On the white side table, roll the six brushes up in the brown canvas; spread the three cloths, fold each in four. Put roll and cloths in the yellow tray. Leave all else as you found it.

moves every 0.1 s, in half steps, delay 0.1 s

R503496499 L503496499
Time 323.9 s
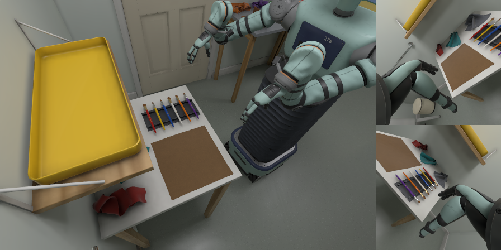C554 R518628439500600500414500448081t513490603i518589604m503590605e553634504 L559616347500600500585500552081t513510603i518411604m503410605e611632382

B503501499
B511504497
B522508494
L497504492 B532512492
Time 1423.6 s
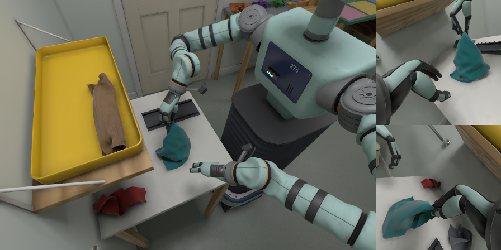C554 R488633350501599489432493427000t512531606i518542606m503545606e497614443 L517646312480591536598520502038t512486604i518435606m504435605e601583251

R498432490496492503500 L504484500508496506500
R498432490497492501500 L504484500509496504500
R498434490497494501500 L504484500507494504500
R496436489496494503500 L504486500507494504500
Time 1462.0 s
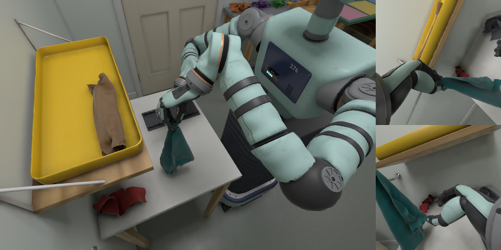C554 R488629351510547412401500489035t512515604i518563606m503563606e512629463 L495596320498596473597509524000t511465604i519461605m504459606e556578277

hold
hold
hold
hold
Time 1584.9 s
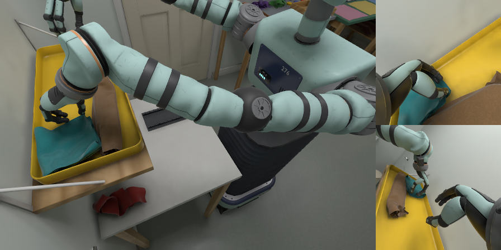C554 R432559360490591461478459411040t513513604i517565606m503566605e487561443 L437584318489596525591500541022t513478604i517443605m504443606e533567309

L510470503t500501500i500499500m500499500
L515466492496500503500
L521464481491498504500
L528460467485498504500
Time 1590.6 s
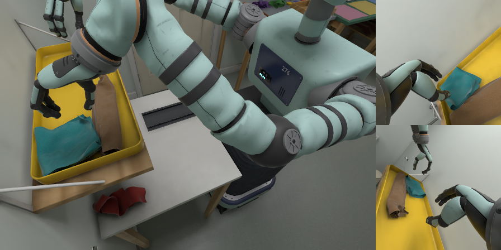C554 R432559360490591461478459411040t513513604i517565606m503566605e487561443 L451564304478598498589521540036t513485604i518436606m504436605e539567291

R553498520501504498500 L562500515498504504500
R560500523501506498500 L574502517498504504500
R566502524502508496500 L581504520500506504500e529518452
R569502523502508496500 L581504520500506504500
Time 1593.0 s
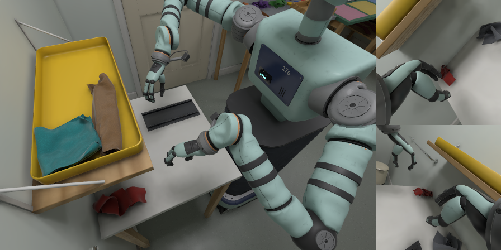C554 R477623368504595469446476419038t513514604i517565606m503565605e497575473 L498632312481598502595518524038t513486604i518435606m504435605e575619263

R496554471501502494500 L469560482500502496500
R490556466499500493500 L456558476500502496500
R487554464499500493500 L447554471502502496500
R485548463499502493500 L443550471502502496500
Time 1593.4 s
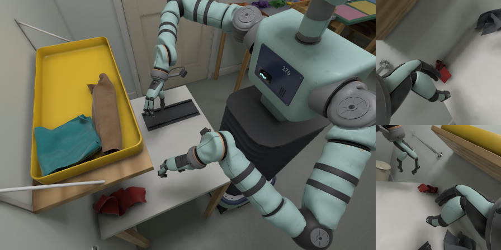C554 R476636362510595469444479420038t513514604i517565606m503565605e492585466 L491647308485599503596514523038t513486604i518435606m504435605e577624265

R484540465499502493500 L443542471501502498500
R487534469e485520459 L446534473501502498500
R488524474499500497500e488514465 L455522478
R491516482 L468514484
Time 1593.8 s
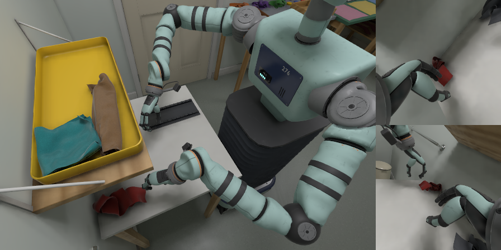C554 R472646354514594469443482420038t513514604i517565606m503565605e489591458 L478658301489599505597510521038t513486604i518435606m504435605e572625269

R497506492 L482504491
R501500498500502500500
hold
R504496500
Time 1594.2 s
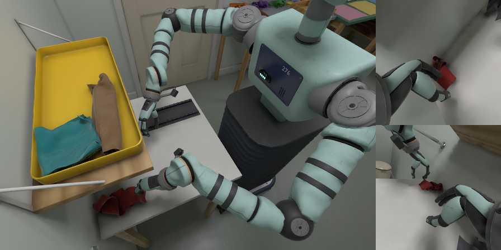C554 R470649351515594468442483420038t513514604i517565606m503565605e488593455 L474660299489599505597510521038t513486604i518435606m504435605e569625270

hold
hold
hold
R500496500 L500496500
R499496502
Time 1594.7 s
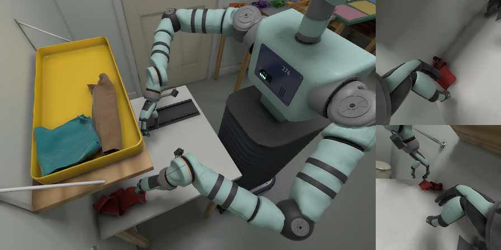C554 R471649351515594468442483420038t513514604i517565606m503565605e488593455 L474660299488599505597511521038t513486604i518435606m504435605e569625270

hold
hold
hold
L502498496506500501500t500498500i500502500
L503498490512500504500t500493499i500505499m500502500
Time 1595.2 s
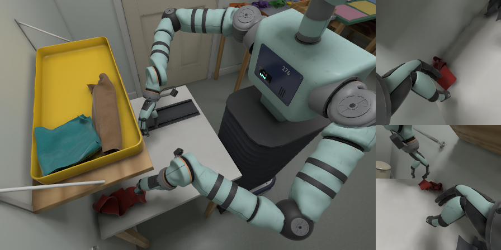C554 R470649351515594468442483420038t513514604i517565606m503565605e488593455 L473660299488599505597511521038t513486604i518435606m504435605e569625271

L503498486516498504500t500498500i500502500m500501500
L504498484520498505500t500493499i500505499m500503500
L504498482523498507500t500502500i500499500m500501500
L504500479526498506500
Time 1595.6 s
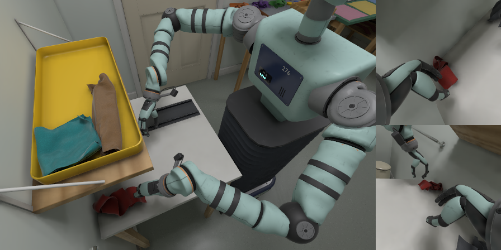C554 R470649351515594468442483420038t513514604i517565606m503565605e488593455 L473660297486598516597511523031t513482604i518439605m504437605e572625269

L502500479528496507500t500504501
L503500477530496508500
L504500478532498507500
L504502479532496507500
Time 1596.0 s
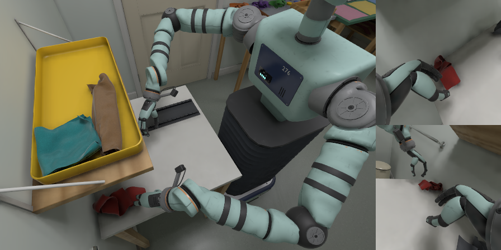C554 R470649351515594468442483420038t513514604i517565606m503565605e488593455 L473660292480591536596510528034t513484604i518438605m504438605e577626266

L500502482531496509500
L501504485530496508500
L500502487528496507500
L498504490528496507500t500498500i500499500
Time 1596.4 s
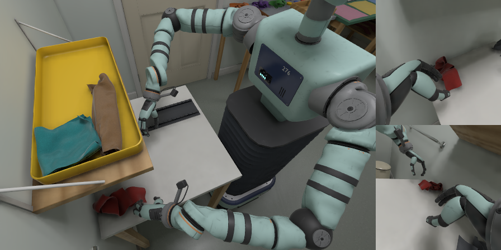C554 R470649351515594468442483420038t513514604i517565606m503565605e488593455 L473661289474579556594508532034t513484605i518438605m504438605e580628266

L496506494528498507500t500499500i500501500m500501500
L496508494527498509500
L497514496528496507500i500501500
L497518496530496508500
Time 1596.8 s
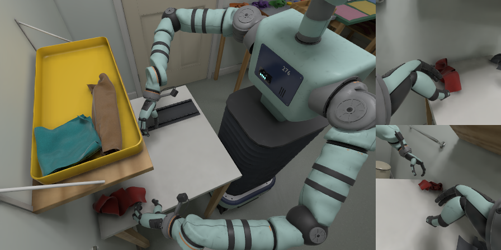C554 R470649351515594468442483420038t513514604i517565606m503565605e488593455 L472663287469564571593506536032t513483605i518438605m504438605e581632269

L496520496530496508500
L496520496528496507500
L496518498524498505500
L498518499521498506500
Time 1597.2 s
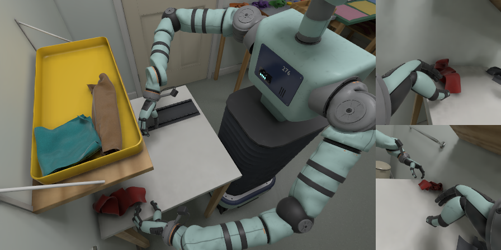C554 R470649351515594468442483420038t513514604i517565606m503565605e488593455 L471667286464544582592502539032t513483605i518439605m504438605e578638277

L498514499518498504500
L500510500513498502500
L502504501506498501500
L502498501
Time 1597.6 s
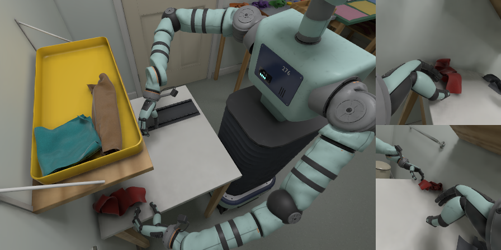C554 R470649351515594468442483420038t513514604i517565606m503565605e488593455 L470670286462531587592500540032t513483605i518439605m504438605e574640282

hold
hold
hold
L503496504
L503498508
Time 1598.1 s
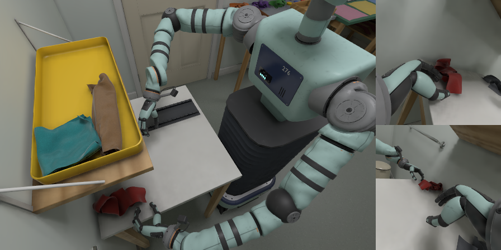C554 R470649351515594468442483420038t513514604i517565606m503565605e488593455 L470671286461531587591500541032t513483605i518439605m504438605e574640282

L502498510
L501498512
L501498512
L501496512
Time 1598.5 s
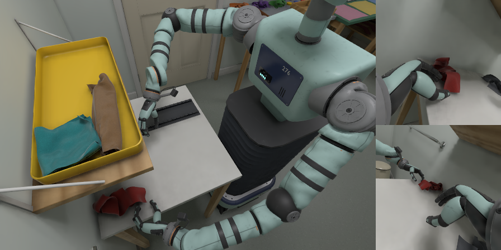C554 R470649351515594468442483420038t513514604i517565606m503565605e488593455 L469671288461531587591499541032t513483605i518439605m504438605e575641283

L498496513
L496496512
L496496512
L498496513
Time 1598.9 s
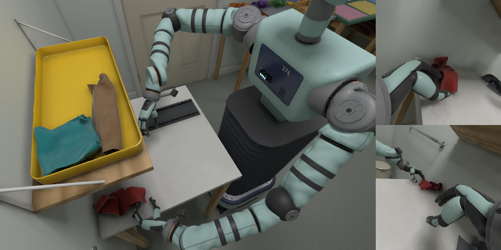C554 R470649351515594468442483420038t513514604i517565606m503565605e488593455 L468671290461531587591500541032t513483605i518439605m504438605e574641284

L499496511
L497498510
L496496512
L499496511
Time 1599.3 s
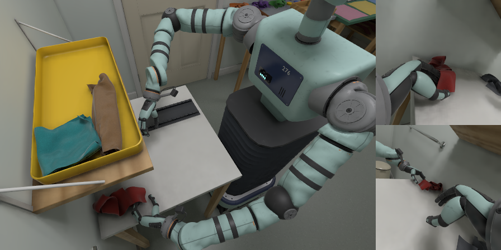C554 R470649351515594468442483420038t513514604i517565606m503565605e488593455 L467671293461531587591500541032t513483605i518439605m504438605e574642285

L499498511
L499496511
L497496510
L498496508
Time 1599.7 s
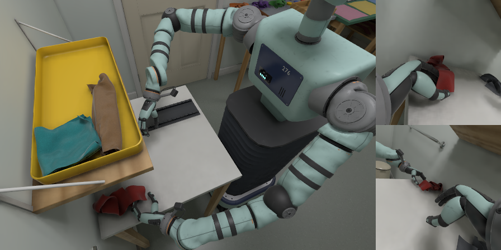C554 R470649351515594468442483420038t513514604i517565606m503565605e488593455 L467671295461531587591499541032t513483605i518439605m504438605e574642285

hold
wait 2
Lt500494500i500504500m500504500
hold
Li500504500m500504500
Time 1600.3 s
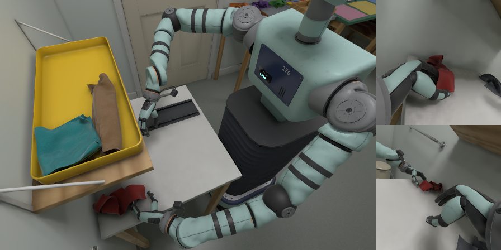C554 R470649351515594468442483420038t513514604i517565606m503565605e488593455 L466671296461531587591500541031t513482605i518439605m504439605e573642286

Lt500495500i500504500m500504500
Lt500496500i500504500m500504500
Lt500496500i500504500m500504500
Lt500495500i500504500m500505500
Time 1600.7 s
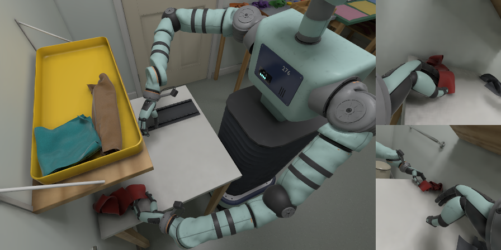C554 R470649351515594468442483420038t513514604i517565606m503565605e488593455 L466671296461531587591500541019t513476605i518445605m504444605e573642286

Lt500495500i500504500m500504500
Lt500495500i500504500m500505500
Lt500495500i500504500m500505500
Lt500495500i500504500m500505500
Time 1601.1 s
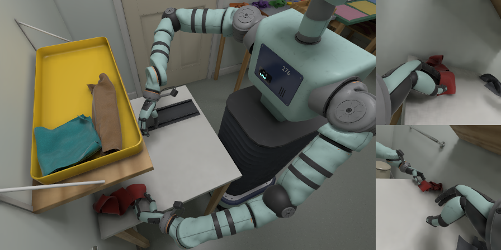C554 R470649351515594468442483420038t513514604i517565606m503565605e488593455 L466671296461531587591500541008t513470605i518449605m504450605e573642286

Lt499495500i500505500m500505500
Lt499494500i500505500m500505500
Lt500494500i500505500m500505500
Lt500493499i500506499m500505500
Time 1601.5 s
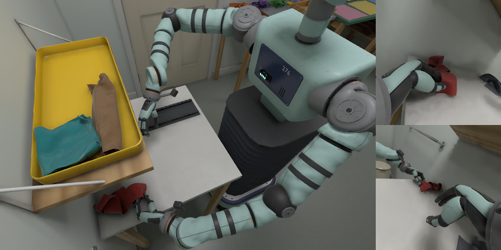C554 R470649351515594468442483420038t513514604i517565606m503565605e488593455 L466671296461531587591500541000t513466605i518453606m504455605e573642286

Li500507498m500506499
Li500507498
Lt501489497i499505498m500503498
Lt502481494i499509497m501505497
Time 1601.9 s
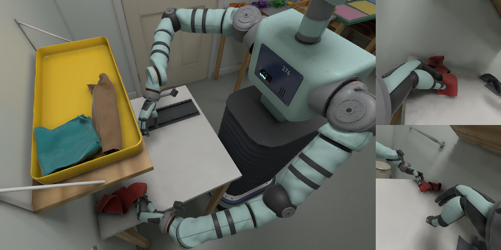C554 R470649351515594468442483420038t513514604i517565606m503565605e488593455 L466671296461531587591500541000t512466606i519456606m503458606e573642286

Lt503474490i498513494m501507495
Lt503474489i498515493m501508495
Lm500508496
L502496501499500502500
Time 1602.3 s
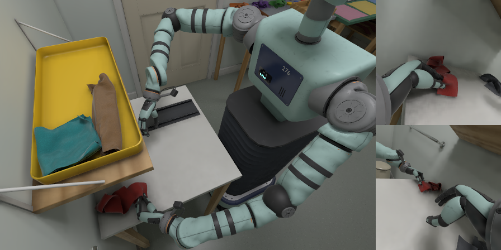C554 R470649351515594468442483420038t513514604i517565606m503565605e488593455 L466671296461531587591500541000t512463605i519456606m504459606e573642286

hold
Lt503476490i497514494
hold
hold
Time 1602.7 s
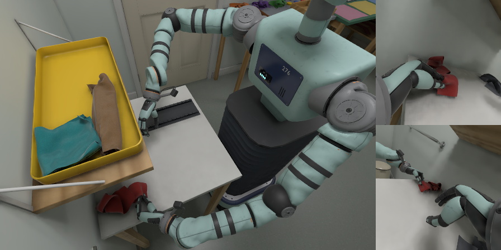C554 R470649351515594468442483420038t513514604i517565606m503565605e488593455 L466671296461531587591500541000t511463605i520458605m502459606e573642286

Li496511495
L500496500i495511495
hold
hold
hold
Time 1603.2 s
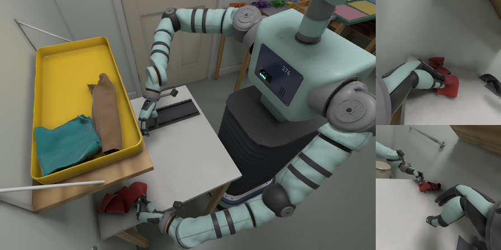C554 R470649351515594468442483420038t513514604i517565606m503565605e488593455 L466671295461531587591500541000t512463605i522460605m502459606e573642286

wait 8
L506494501496500498500
L509490504495500497500
L513484506491500496500
L518478509489500495500
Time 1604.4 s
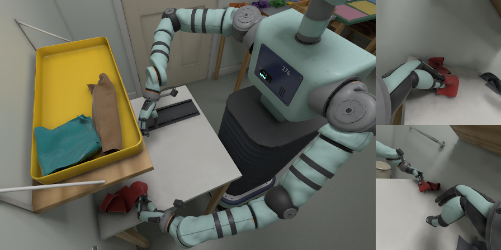C554 R470649351515594468442483420038t513514604i517565606m503565605e488593455 L467671296462534586591500541000t512463605i522460605m502459606e574642285

L521476513487500496500e526488462
L521476513485500495500
L522474513486500493500
L524470514486502493500
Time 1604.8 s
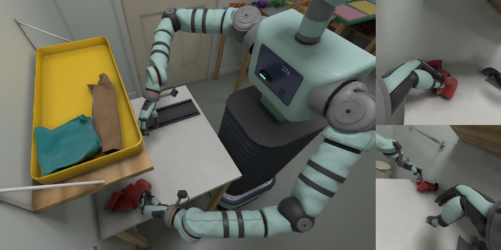C554 R470649351515594468442483420038t513514604i517565606m503565605e488593455 L471667298463545581591500541000t512463605i522460605m502459606e581639276

L526468515484502492500
L529468519484502492500
L531462522481502493500
L534458526479504492500
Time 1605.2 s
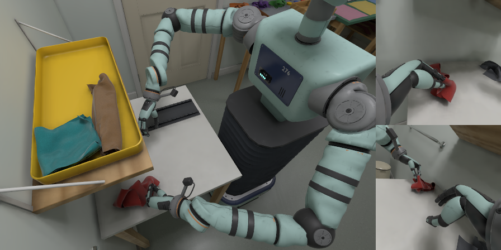C554 R470649351515594468442483420038t513514604i517565606m503565605e488593455 L477661301466557575591500541000t512463605i522460605m502459606e585632267

L536456527480504490500
L538454526480504490500
L538450526478504491500
L538448528476504490500
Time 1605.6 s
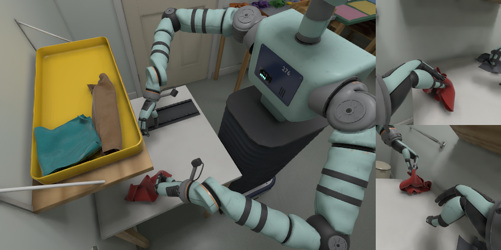C554 R470649351515594468442483420038t513514604i517565606m503565605e488593455 L485652307472571565592501539000t512463605i522459605m502459606e588628262

L533448528479504489500
L531448527479506489500
L528448525480506490500
L522448522480504490500
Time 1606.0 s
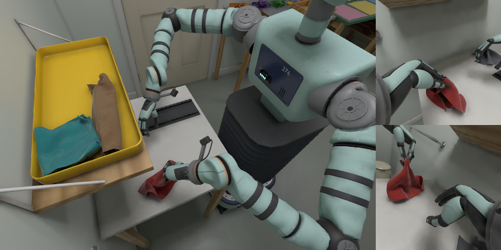C554 R470649351515594468442483420038t513514604i517565606m503565605e488593455 L492641312479583552593501536000t512462605i522459605m502459606e586620259

L519444521482504491500
L518442518481504493500
L515438519481504493500
L515436519479504492500
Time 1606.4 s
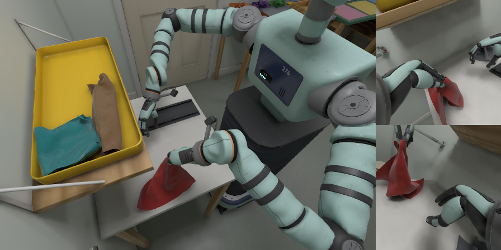C554 R470649351515594468442483420038t513514604i517565606m503565605e488593455 L496630315485590540594501534000t513461605i523459605m502459606e579610257

L513432518479504492500
L512430517481504493500
L512430517481504493500
L512432517483504494500
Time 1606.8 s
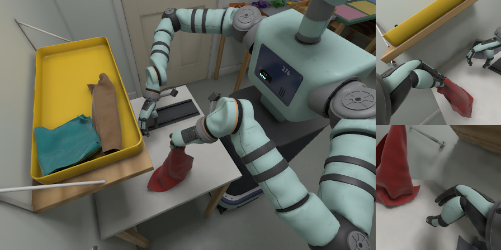C554 R470649351515594468442483420038t513514604i517565606m503565605e488593455 L499615319491596526595501531000t513461605i523459605m502459606e570595257

L510434516485502495500m502508496
L509438513485502495500
L507446513487504496500
L506452510489502495500
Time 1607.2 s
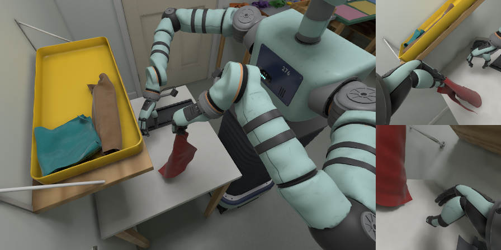C554 R470649351515594468442483420038t513514604i517565606m503565605e488593455 L501602322495599514596501529000t514461605i523458605m505459606e564580260

L505462507491502496500
L504472504494502499500e490484511
L504484502
hold
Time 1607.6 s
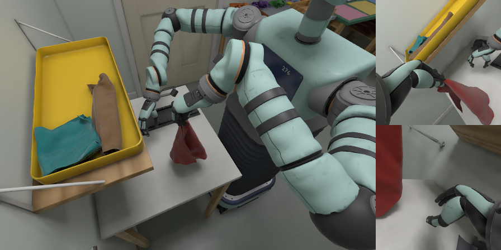C554 R470648351515594468442483420038t513514604i517565606m503565605e488593455 L501595323497600509596500528000t514461605i523458605m505459606e562571263

hold
L502496501
hold
hold
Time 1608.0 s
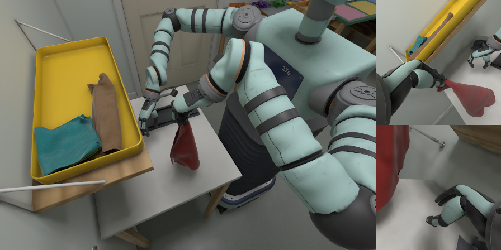C554 R470649351515594468442483420038t513514604i517565606m503565605e488593455 L501595323497600509596500528000t514461605i523458605m505459606e561571263

hold
hold
hold
hold
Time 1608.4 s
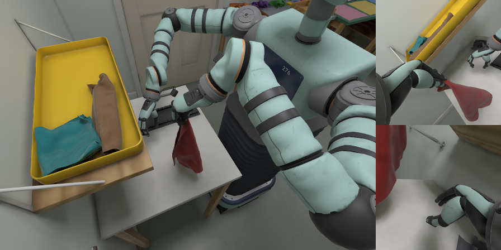C554 R470649351515594468442483420038t513514604i517565606m503565605e488593455 L501595323497600509596500528000t514461605i523458605m505459606e561571263

hold
hold
hold
hold
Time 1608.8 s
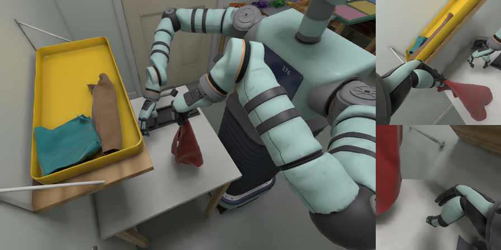C554 R470649351515594468442483420038t513514604i517565606m503565605e488593455 L501595323497600509596500528000t514461605i523458605m505459606e561571263

hold
hold
hold
hold
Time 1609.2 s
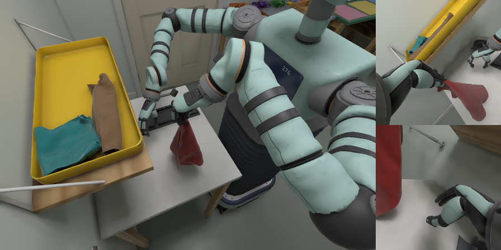C554 R470649351515594468442483420038t513514604i517565606m503565605e488593455 L501595323497600509596500528000t514461605i523458605m505459606e561571263

hold
hold
hold
hold
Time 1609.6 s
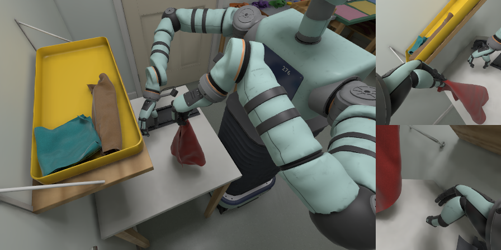C554 R470649351515594468442483420038t513514604i517565606m503565605e488593455 L501595323497600509596500528000t514461605i523458605m505459606e561571263

hold
hold
hold
hold
